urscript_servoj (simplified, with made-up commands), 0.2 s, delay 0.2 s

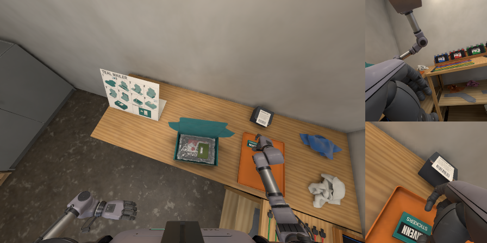R joints -18 30 90 5 -41 42, 377 -503 845, 2 -1 -100, 89 -45 2, 26, tips 15 18 109, 23 75 110, 5 43 74, -11 40 66, -27 37 59. L joints -55 51 106 120 -74 -108, -18 273 909, -34 -56 -76, -17 83 -53, 30, tips 15 -24 124, 23 -70 125, 5 -69 125, -13 -69 122, -33 -71 109. Torso joints 598. Base. Head 0 69. Camera 216 0 1685, 36 0 -93, 0 -100 0
right: servoj([-0.3094, 0.5321, 1.5788, 0.0875, -0.7071, 0.7254])
right: rq_move(187)
right: set_thumb([0.015, 0.018, 0.109])
right: set_index([0.023, 0.075, 0.110])
right: set_middle([0.005, 0.043, 0.074])
right: set_ring([-0.011, 0.040, 0.066])
right: set_little([-0.027, 0.037, 0.059])
left: servoj([-0.9564, 0.8822, 1.8469, 2.0921, -1.2958, -1.8847])
left: rq_move(174)
left: set_thumb([0.015, -0.024, 0.124])
left: set_index([0.023, -0.070, 0.125])
left: set_middle([0.005, -0.069, 0.125])
left: set_ring([-0.013, -0.069, 0.122])
left: set_little([-0.033, -0.071, 0.109])
set_torso([0.598])
set_base([0.000, 0.000, 0.0000])
set_head([0.0004, 1.2000])

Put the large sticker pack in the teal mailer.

right: servoj([-0.2899, 0.5152, 1.5317, 0.0912, -0.6738, 0.6947])
right: rq_move(158)
right: set_thumb([0.015, 0.011, 0.115])
right: set_index([0.024, 0.083, 0.116])
right: set_ring([-0.012, 0.040, 0.066])
right: set_little([-0.027, 0.037, 0.060])
left: set_index([0.022, -0.070, 0.125])
set_head([-0.0013, 1.2000])
